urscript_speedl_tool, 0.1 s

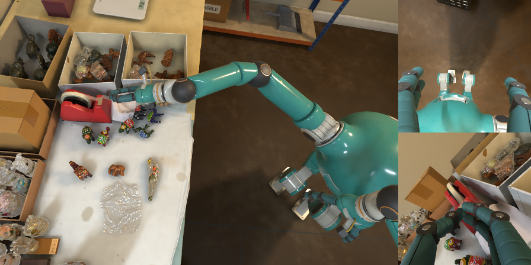R -185 716 436, -92 38 8, 31 60 74, 0, tips 0 -6 145, 12 4 146, -12 4 147. L 455 694 76, 0 100 0, -65 0 76, 126, tips 0 75 145, 12 -74 147, -12 -74 147. Camera 825, 11 91 41, 99 -12 0

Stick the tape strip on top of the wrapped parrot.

speedl(in_tool([0.030, -0.020, -0.060, 0.00, 0.00, 0.00]), a=5) # right
rq_move(255) # right
set_thumb([0.000, 0.000, 0.000]) # right
set_index([0.000, 0.000, 0.000]) # right
set_middle([0.000, 0.000, 0.000]) # right
speedl(in_tool([0.000, 0.000, 0.000, 0.00, 0.00, 0.00]), a=5) # left
rq_move(0) # left
set_thumb([0.000, 0.000, 0.000]) # left
set_index([0.000, 0.000, 0.000]) # left
set_middle([0.000, 0.000, 0.000]) # left
